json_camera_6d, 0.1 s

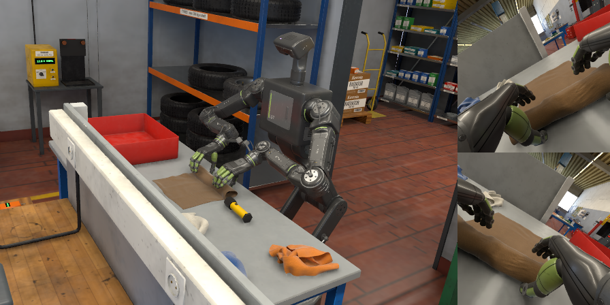R -111 82 1981, -25 97 1, -74 -19 -65, 70, tips 15 5 125, 21 89 125, 4 89 125, -13 89 122, -27 92 108. L -23 131 1872, -45 85 27, 74 18 65, 69, tips 15 -5 124, 21 -89 125, 4 -89 125, -13 -90 122, -27 -92 108. Base. Camera 1670, 8 -93 -36
{"right": {"position": [-0.111, 0.082, 1.981], "rotation": [0.624, 0.166, -0.764, -0.741, -0.186, -0.645], "gripper": 0.070, "thumb": [0.015, 0.005, 0.125], "index": [0.021, 0.089, 0.125], "middle": [0.004, 0.089, 0.125], "ring": [-0.013, 0.089, 0.122], "little": [-0.027, 0.092, 0.108]}, "left": {"position": [-0.023, 0.131, 1.872], "rotation": [-0.501, -0.490, 0.713, 0.742, 0.182, 0.646], "gripper": 0.069, "thumb": [0.015, -0.005, 0.124], "index": [0.021, -0.089, 0.125], "middle": [0.004, -0.089, 0.125], "ring": [-0.013, -0.090, 0.122], "little": [-0.027, -0.092, 0.108]}, "base": [0.000, 0.000, 0.000]}

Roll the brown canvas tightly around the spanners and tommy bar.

{"right": {"position": [-0.113, 0.082, 1.979], "rotation": [0.624, 0.166, -0.764, -0.741, -0.186, -0.645], "gripper": 0.070, "thumb": [0.014, 0.004, 0.124], "index": [0.021, 0.089, 0.125], "middle": [0.004, 0.089, 0.126], "ring": [-0.013, 0.090, 0.122], "little": [-0.027, 0.092, 0.109]}, "left": {"position": [-0.026, 0.131, 1.871], "rotation": [-0.501, -0.490, 0.713, 0.742, 0.181, 0.645], "gripper": 0.070, "thumb": [0.015, -0.005, 0.124], "index": [0.021, -0.089, 0.125], "middle": [0.004, -0.089, 0.125], "ring": [-0.013, -0.089, 0.122], "little": [-0.027, -0.092, 0.108]}, "base": [0.000, 0.000, 0.000]}
